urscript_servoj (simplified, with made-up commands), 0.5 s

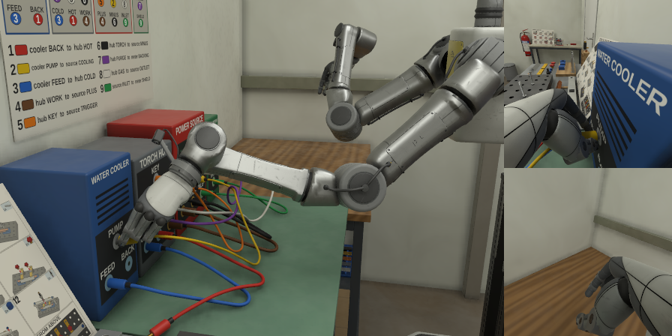R joints 57 -5 49 131 -42 -116 6, 504 -442 293, 37 21 -91, 43 -90 -3, 18, tips 15 27 134, 16 75 136, 7 47 80, -11 43 71. L joints 39 26 14 63 -20 -72 99, 757 634 134, 59 6 -80, 14 -99 2, 3, tips 16 -37 134, 17 -64 135, 7 -49 68, -11 -47 60. Torso joints 740. Base. Camera 329 1410 507, 23 -94 -27, -97 -23 0
right: servoj([0.9927, -0.0886, 0.8561, 2.2811, -0.7275, -2.0192, 0.1063])
right: rq_move(212)
right: set_thumb([0.015, 0.027, 0.134])
right: set_index([0.016, 0.075, 0.136])
right: set_middle([0.007, 0.047, 0.080])
right: set_ring([-0.011, 0.043, 0.071])
left: servoj([0.6740, 0.4547, 0.2507, 1.1050, -0.3475, -1.2568, 1.7197])
left: rq_move(246)
left: set_thumb([0.016, -0.037, 0.134])
left: set_index([0.017, -0.064, 0.135])
left: set_middle([0.007, -0.049, 0.068])
left: set_ring([-0.011, -0.047, 0.060])
set_torso([0.740])
set_base([0.000, 0.000, 0.0000])

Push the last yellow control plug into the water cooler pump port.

right: servoj([0.9920, -0.0922, 0.8537, 2.2750, -0.7294, -2.0130, 0.1113])
right: set_index([0.016, 0.076, 0.136])
left: servoj([0.7067, 0.4611, 0.2382, 1.0266, -0.3513, -1.2160, 1.7428])
left: rq_move(255)
left: set_thumb([0.021, -0.076, 0.114])
left: set_index([0.025, -0.025, 0.113])
left: set_middle([0.007, -0.049, 0.067])
set_base([0.000, 0.000, 0.0009])
